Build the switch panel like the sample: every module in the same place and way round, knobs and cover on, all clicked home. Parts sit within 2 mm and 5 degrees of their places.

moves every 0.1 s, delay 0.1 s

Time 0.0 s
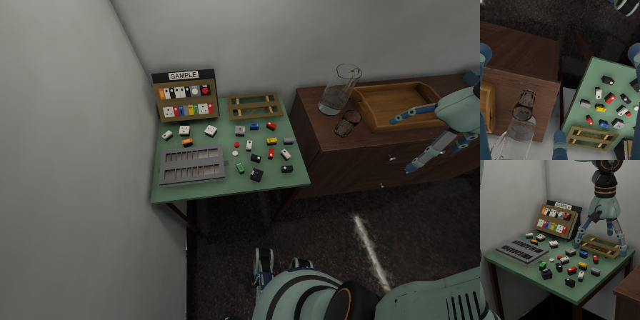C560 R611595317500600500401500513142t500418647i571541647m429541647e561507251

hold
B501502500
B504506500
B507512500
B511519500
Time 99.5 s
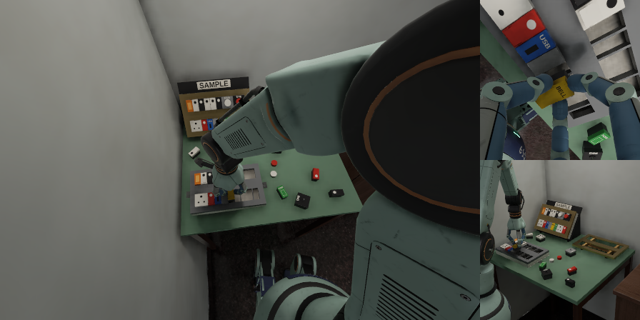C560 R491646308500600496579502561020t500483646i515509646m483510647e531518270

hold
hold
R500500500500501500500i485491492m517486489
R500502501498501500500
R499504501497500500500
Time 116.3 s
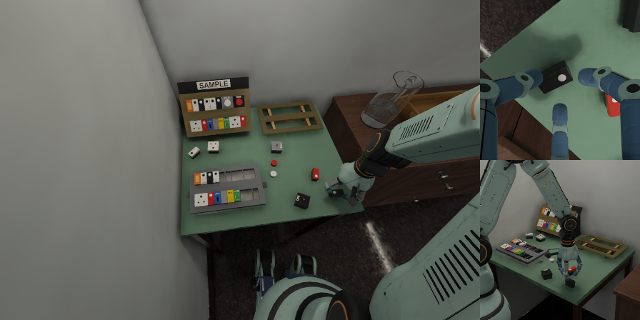C560 R585653310500600500444500583043t500471647i526515647m474515647e565516269

hold
hold
R500505500500501500500t500505500i495497500m504498500
R499510499
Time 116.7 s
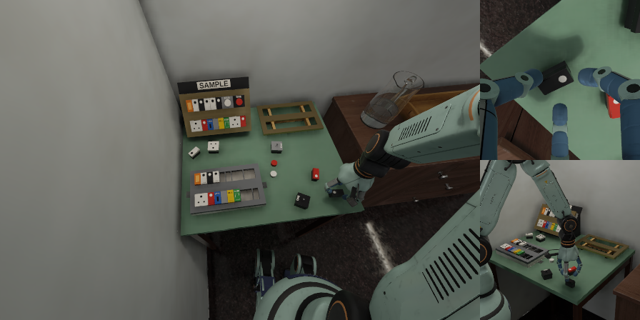C560 R585653310500600500444500583043t500471647i526515647m475515647e565516269

R499513499t500505500i495497500m504498500
R500512500t500505500i495497500m504497500
R500507500t500505500i495497500m504497500
Rt500505500i495497500m504497500
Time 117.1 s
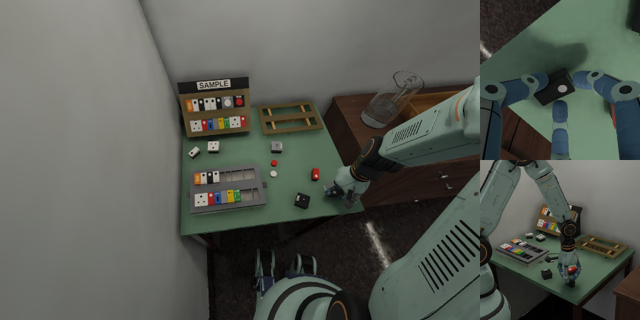C560 R585658310500600500445500583028t500479647i519511647m480511647e567519273

Rt500505500i495497500m504498500
Rt500501500i498499499m501500500
R500501500t500505497i492495495m508496496
Rt500511494i486492491m514492492
Rt500514493i483490490m518489490
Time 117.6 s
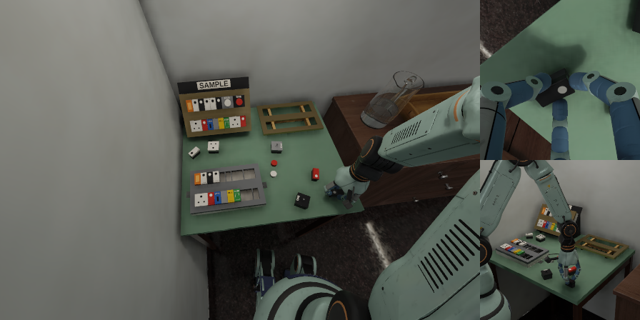C560 R585658310500600500445500584023t500481647i516509647m482511647e567519274

hold
R500495500i485492492
R500486500m516490491
R497476501500502500500
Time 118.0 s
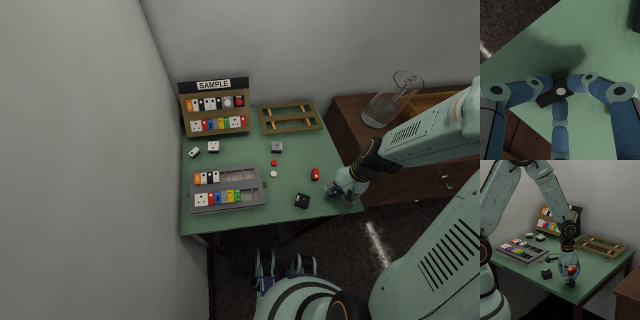C560 R585657310500600500445500584020t500482646i515508645m483510646e566517271

R491467502500504500500
R478467505500510500500
R461475509500518499500
R447486512499523499500
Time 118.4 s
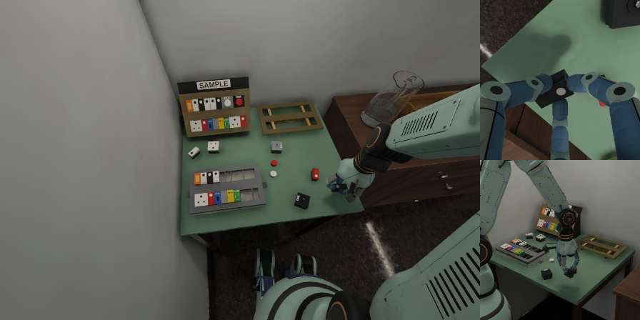C560 R580645311500600500452500588020t500482646i515508645m483510646e561512263

R439494514499527500500
R434499515500530500500i486492493m516489491
R433501514500530500500
R432501513500530500500
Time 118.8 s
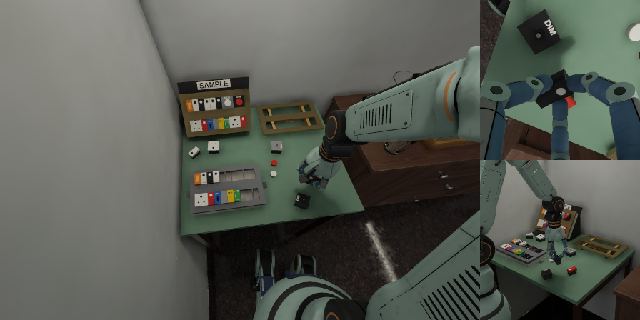C560 R555641317502600499489501599020t500482646i515508645m483510646e554511262

R432501513500530500500
R432500512500530501500
R433501512500530501500
R433501511499530501500
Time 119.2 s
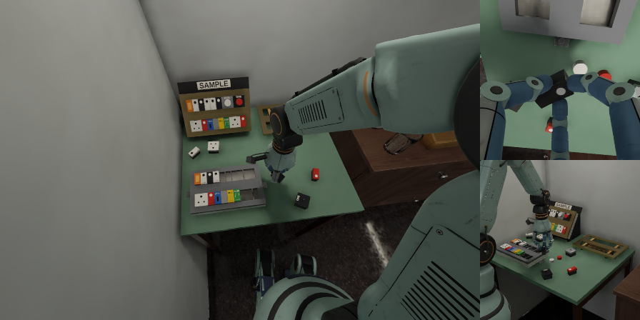C560 R522641323502600498538501592020t500482646i515508645m483510646e542516270

R433502511499530501500
R439504509500527501500m515488491
R450509507500522501500
R466511505500515501500
